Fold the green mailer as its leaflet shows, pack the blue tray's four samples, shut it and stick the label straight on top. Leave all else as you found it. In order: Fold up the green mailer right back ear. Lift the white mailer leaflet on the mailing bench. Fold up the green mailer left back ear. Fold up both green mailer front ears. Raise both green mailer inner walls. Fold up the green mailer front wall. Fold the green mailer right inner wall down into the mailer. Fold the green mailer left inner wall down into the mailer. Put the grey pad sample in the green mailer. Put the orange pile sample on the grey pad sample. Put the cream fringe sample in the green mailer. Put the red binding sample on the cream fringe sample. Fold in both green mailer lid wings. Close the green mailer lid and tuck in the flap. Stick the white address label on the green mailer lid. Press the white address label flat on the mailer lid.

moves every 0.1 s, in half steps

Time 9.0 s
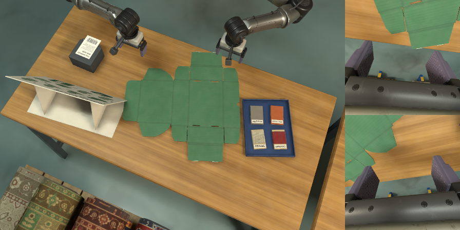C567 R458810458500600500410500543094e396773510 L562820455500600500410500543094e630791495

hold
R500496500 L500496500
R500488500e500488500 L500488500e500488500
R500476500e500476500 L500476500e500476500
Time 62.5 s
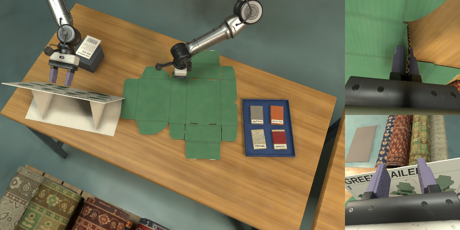C567 R394787401480541411403500522049e381738517 L509857451500600500505500600003e578788488

R485520444e562518466
R489522462e552522471
R494524478e538520484
R497520489
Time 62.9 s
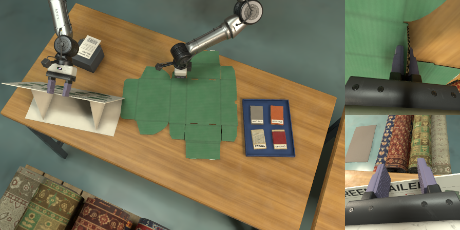C567 R392791394480541411402500522049e392742511 L509856451500600500505500600003e578788488

R497514496
R501512498
R500506500
R500504500
hold
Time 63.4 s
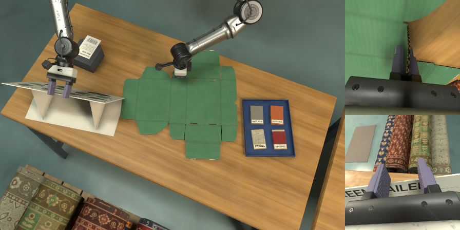C567 R392793393480541411402500522049e394744510 L509857451500600500505500600003e578788488

hold
R499506502
R499508502
R499512502 L497500505500498500500
L494500511500496500500
R501512503 L490500522500492500500
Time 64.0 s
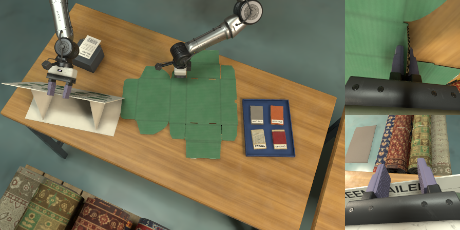C567 R392793393480540411402500522049e394745510 L508857452500600500503500600003e578788489

L484500533500486500500
L480500544502480501500
L477500547501476503500
L473500549499474502500
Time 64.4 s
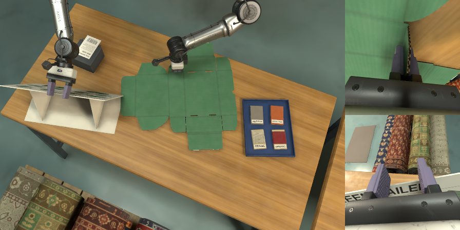C567 R392793393480540411402499522050e394745510 L504856460500600500492500600003e577791491

L471500548500472500500
L468500546500472500500
L467500544499472502500
L464500544499472502500
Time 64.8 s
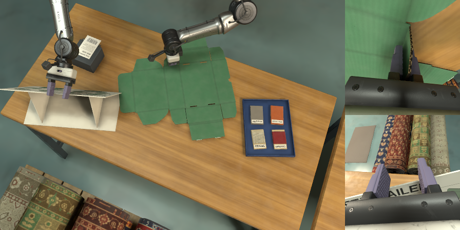C567 R392793393480540411402499522050e395745510 L498856470500600500477500597006e575795495

L463500543499472502500
L460500540499470502500
L458500539499470502500
R505512507 L457500536499472502500
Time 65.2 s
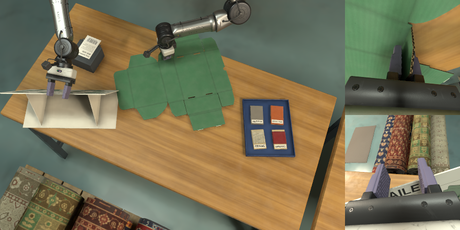C567 R391793393480540411402499522050e395745510 L491856478501600500462500592008e570800499

L458500534499472502500
L455502532498472504500
L454502530498470504500
L457502524498474504500
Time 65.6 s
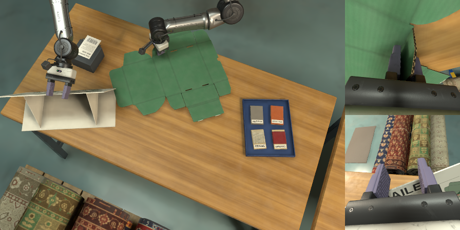C567 R391793392480540410402498521050e395745510 L483856485501600501448500585011e563804504

L464500519499478502500
L473500512499482502500
L481502506496484503500
hold
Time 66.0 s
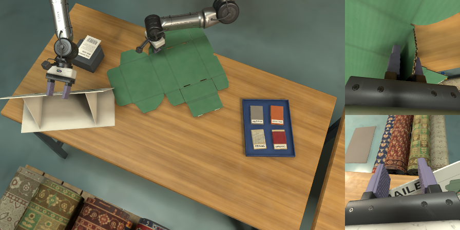C567 R391792392480539410402498521050e395745510 L479856488501600500442500581012e559806506

hold
R507516508
hold
hold
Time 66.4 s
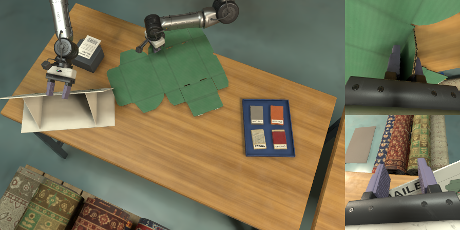C567 R391792392480539410402498521050e395745510 L479856488500600501442500581012e558807507

R507512508 L494500494497498501500
R507506508 L494500494497504501500
R507496508 L497502494499512502500
R503488506502502496500 L500502496499520502500
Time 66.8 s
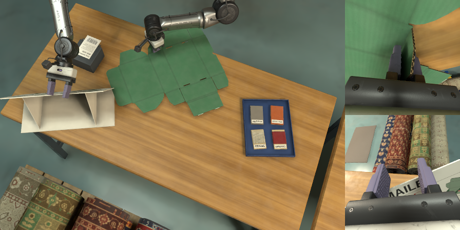C567 R392792393480540411402499521049e394744510 L478856488500600501449499586009e558806505

R500480504 L502502496497524501500
R494476503 L503500499497524501500
R489484508501502498500 L504500500498518499500
R483494511500504500500 L504500502500512500500
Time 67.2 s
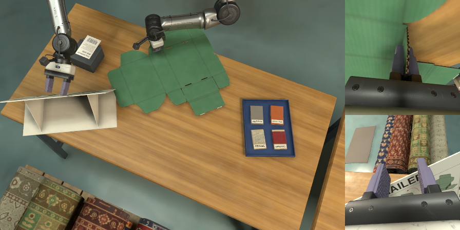C567 R391788394479541411403500523049e390741511 L479856488500600499463501593003e559805503

R476498514500506500500 L504502500500508500500
R475502516500506500500e481494510 L508502493500506500500
R473500515 L519500483501508498500
R476502514500504500500 L527500476501512498500
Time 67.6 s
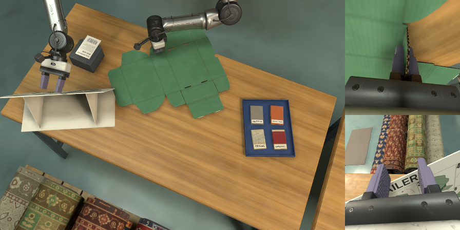C567 R385788398476541412403500526049e386740514 L481856486500600500467500594003e561804502

R476502514500506500500 L533500468500514500500
R476502514500506500500 L539500462500516500500
R475502516500504500500 L542500457500516500500
R473500515500504500500 L541500454500516500500
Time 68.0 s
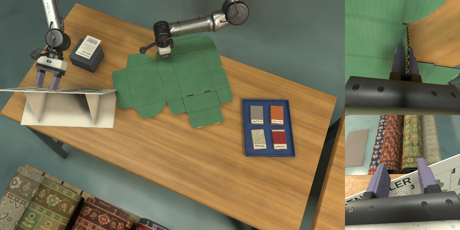C567 R380788401473541413405500530049e382740516 L490856478499600500478500597003e568800498

R473502515500506500500 L539500453500514500500
R476500514500506500500 L537500454500514500500
R476502514500504500500 L536500451498516499500
R477500513500504500500e487496507 L534500450498516499500
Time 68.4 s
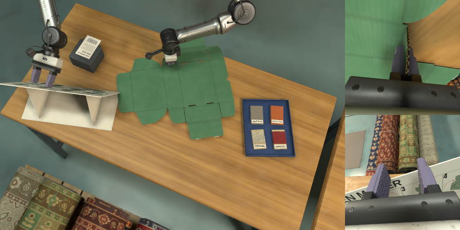C567 R375788404470541414406500533049e379740519 L497856468499600500488500599003e573795494

R480502512500504500500e489494508 L531500451501516498500
R489500508 L530500450501514498500
R494500503 L529500447498514499500
L528500449498514499500
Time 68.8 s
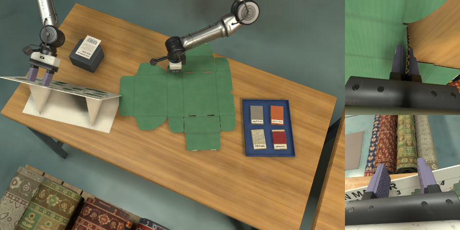C567 R373788405468541414406500535049e377739520 L503856458499600500499500600003e576791490

R500500500 L525500454498514499500
L518500462500512500500
L512500474501508498500
L507500483
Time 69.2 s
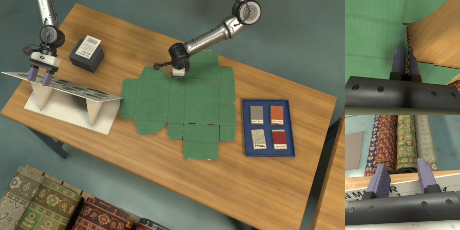C567 R373788405468541414406500535049e377739520 L507856451500600500506500600003e576788488

hold
L501500498498502499500
hold
hold
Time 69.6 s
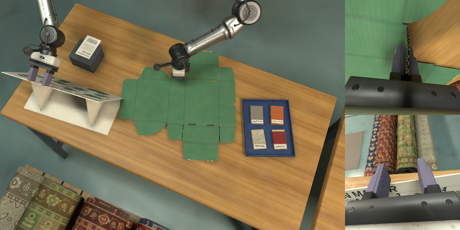C567 R373788405468541414406500535049e377739520 L507856450500600499506501600003e576788487

R499504497
R500510496
R501518494500498500500
R500520491500496500500
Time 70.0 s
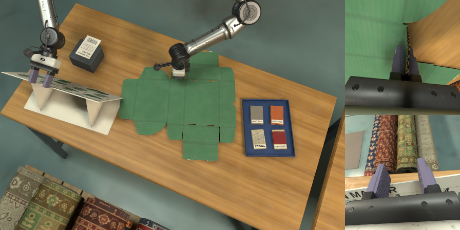C567 R373791404469541414406500534049e378741519 L507856450500600499506501600003e576788487

R498518495
R499514497
R500512500
R500512500
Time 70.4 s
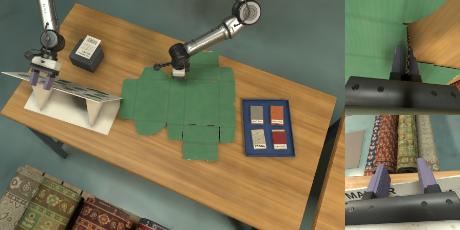C567 R373793403470541414406500533049e380743519 L507856450500600500506501600003e576788487

R501516503
R501520503
R503522504
hold
R503522506501498498500
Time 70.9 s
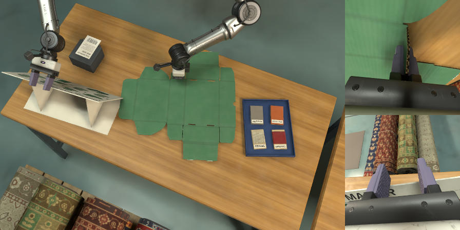C567 R372793403470540414406500533049e380744519 L507856450500600500506500600003e576788487

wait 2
R503524506
R503528506
R503530506 L500500504500500500500
R503532506 L498500508500498500500
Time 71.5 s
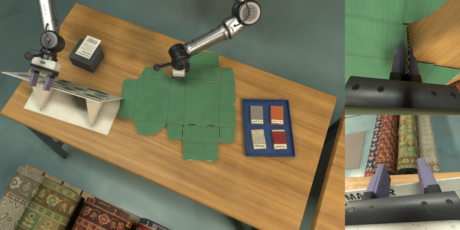C567 R372793403470539413405500532049e380745519 L507856450500600500506500600003e576788487

L496500516500494500500
L493502526500492500500
L489502533502488501500
L487502541502486501500
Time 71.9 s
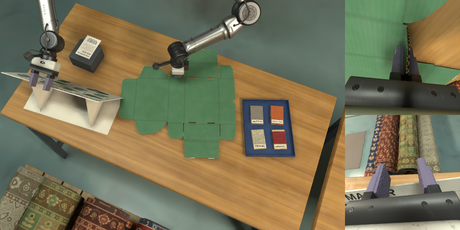C567 R372793403471539413405500532049e380745519 L505856453500600499502501600003e576789489

L486502542502484501500
L486502542502482501500
L485502540504482502500
L484502537502480501500
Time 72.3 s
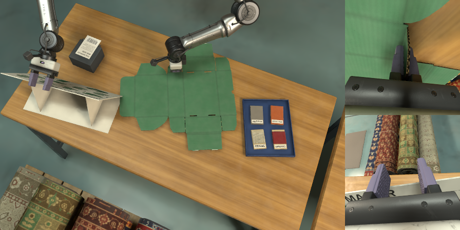C567 R372793403471539413405500531050e380745519 L503856459500600499494501600003e576791491

L482502538502480501500
L481502540501480503500
L482502538501480503500
L480502537502480501500
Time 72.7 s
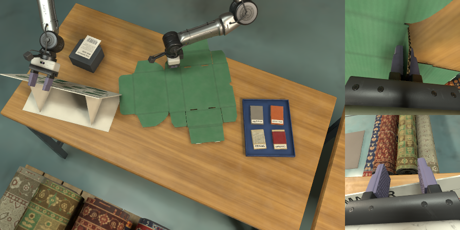C567 R372794403470539413405498532050e380745519 L499856466500600499484501599004e575794494

L478502536502480501500
L476502535501480503500
L476502535501480503500e485512510
L475502534501480503500
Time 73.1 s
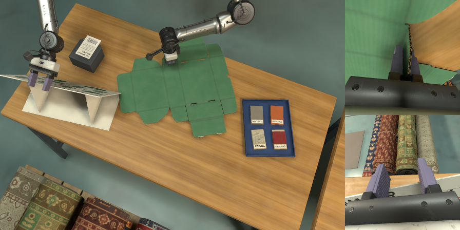C567 R371794403470539413405498532050e380745519 L496856472501600500474501597005e573796496

L475502529501482503500
L478502524501484503500
L481502519501486503500
L483502514
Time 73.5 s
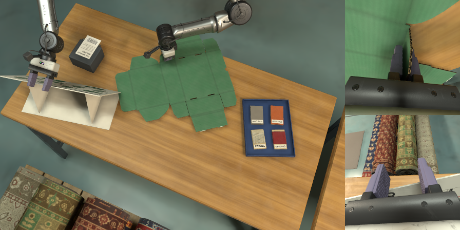C567 R371794402469539413405498532051e381745519 L493856476502600500467500594006e570798498

L488502509500492504500
L490502506
hold
hold
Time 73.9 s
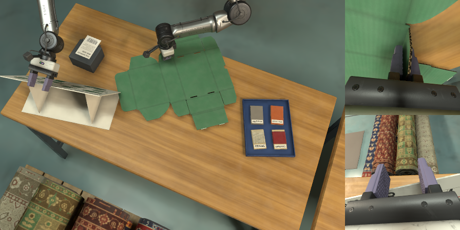C567 R371794402469539413405498532051e381745519 L492856477501600501466500594005e570799498

R515524510 L496502500498496504500
R515518510 L496502500498498504500
R513504509 L498502499496502503500
R515492510 L498502499497504501500
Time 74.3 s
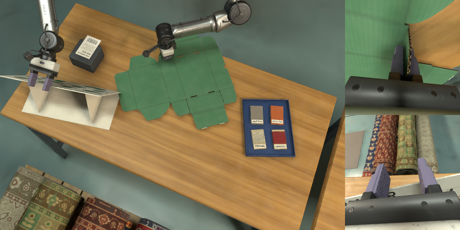C567 R372793403470539413405498532050e380744519 L492856477500600501469500595004e570799498

R522486519e478478511 L499502497499506502500
R530484528e470476518 L502502496500506500500
R540488540 L502502496498506499500
R548494545
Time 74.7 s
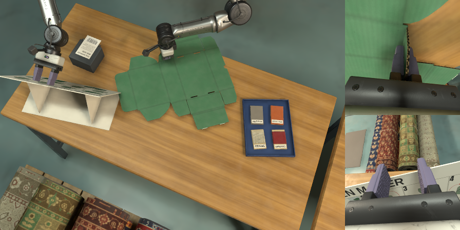C567 R378791408471540413405500532049e375741522 L492856477500600500474500596003e570798497

R555502546503500499500 L503502499500504500500
R559514542505500498540e489500512 L504502497
R571534532508500498540e507508495 L507500495501506498500
R582554525512498495540e523518483 L509500491
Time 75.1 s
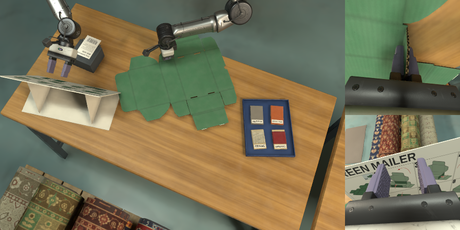C567 R390793417471544415405500532049e372741525 L492856476499600500475500597003e571797497

R590566519516498495540e532524479 L514500487
R590566519516498495539e538524477 L515502485500504500500
R588568518516498495500 L516502484500504500500
R587568520517496493500 L516500484501504498500
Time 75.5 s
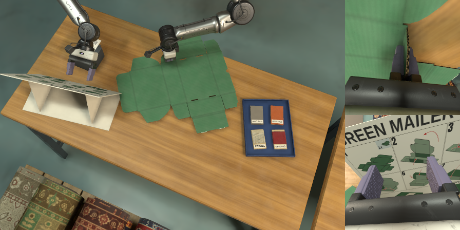C567 R409807421474554420405500531082e380746520 L495856473499600500478500598003e573796496

R585568519517496493500 L516500484501504498500
R579564518515498494500e548530479 L516500484500504500500
R561560509511498497500 L512502486
R538558501508498498500 L511502488498502499500
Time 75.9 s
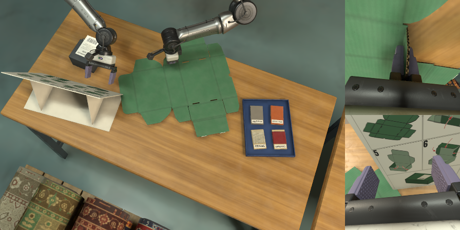C567 R424820424478563425404500529094e389753516 L498856470499600500481500598003e575795495

R515554493 L507500492
R502550488 L505500496501500498516
R498536487
R498524492
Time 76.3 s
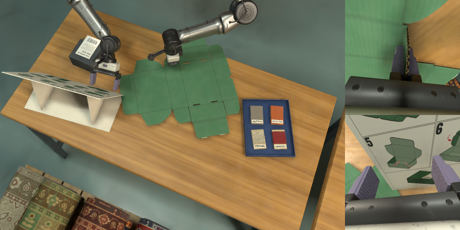C567 R426830422478564426404500528094e396760515 L499856469499600500482500598003e575794494

R497512496
hold
L496502500
L492504498
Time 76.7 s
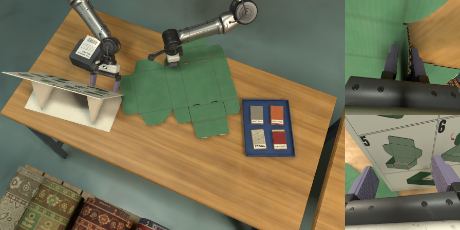C567 R426832422479564426404500528094e397761515 L499856469500600500481500598019e575794494

R500500500 L488506498
L484506496
L486506497
L490506497
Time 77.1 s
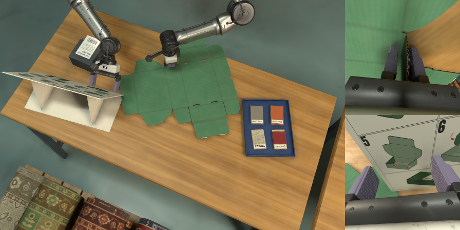C567 R426832422478564426404500528094e397761515 L496858468500600500481500598019e572795494

hold
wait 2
L500500500500500500481
hold
hold
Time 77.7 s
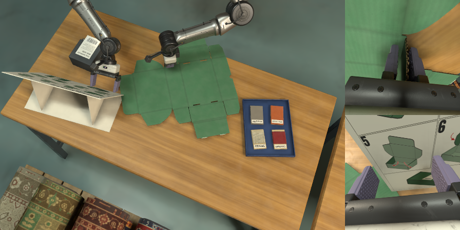C567 R426832422478564426404500528094e397761515 L495858468500600500481500598013e571795494

hold
hold
hold
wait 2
R498502499
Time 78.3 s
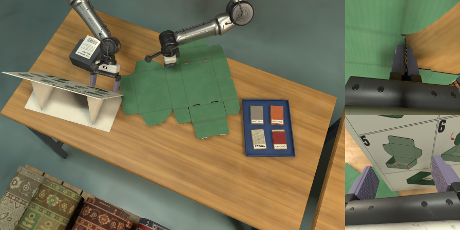C567 R426832422478564426404500528094e397761515 L495858468500600500482500598003e571795494

R495502497
R491504495500502500500e505496496
R488506493
R488508493500502500500
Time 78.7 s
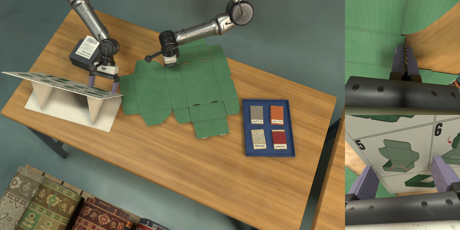C567 R424833421478564427404500529094e398761515 L495858468500600500482500598003e571795494

R491508495
R494506494
R497506494
R496506495
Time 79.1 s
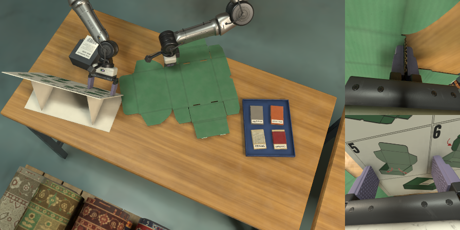C567 R423834420478564427404500530094e399762514 L495858468500600500482500598003e571795494

R496506495
R496508495
R494510494 L500500500500500500500
R492512493
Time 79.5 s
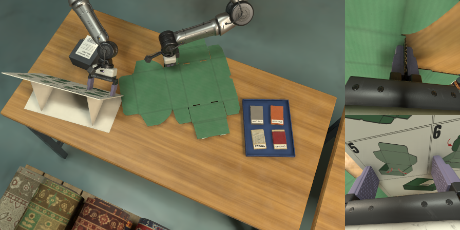C567 R423834419478564426404501529094e400762514 L495858468499600500481500598003e571795494

R492514493
R493516496
R493516496
hold
hold
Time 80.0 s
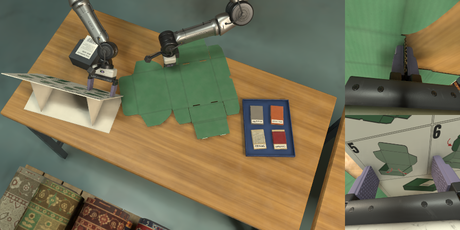C567 R422834418478563425404501529094e400763514 L495858467499600499481501598003e571795494

hold
R493518496 L506500506
L508500507
R492520498 L510502510
R489522499 L514502512
R488524498 L517502514
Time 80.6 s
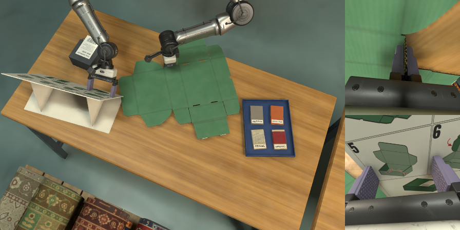C567 R422834418478562425404501529094e400763515 L495858467498600498481501598003e572795494

L519504515
R488526498 L521506516
L518506517
L514504519505500496500
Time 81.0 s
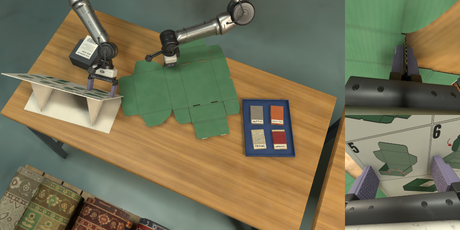C567 R422834418478562425404501529094e400763515 L495858468498600498481502598003e573795494

L513504523505498496500
L506506531505494496500
L500506537507490495500
L493506546507486495500
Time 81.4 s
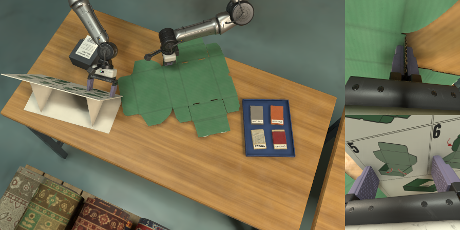C567 R422834418478562424404501528094e400763515 L493857470498600497477503597003e572796495

R489526499 L490506552507482495500
L486506554506480497500
L485506553508480498500
L483506552508480498500
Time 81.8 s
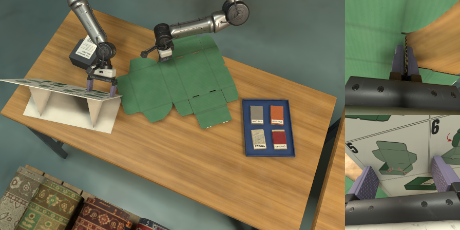C567 R422835418482562424403504526094e399763515 L488857476498600496466503594003e568800499

L483506552509478496500
L480508553509476496500
L481508551508476498500
L484506546507480499500
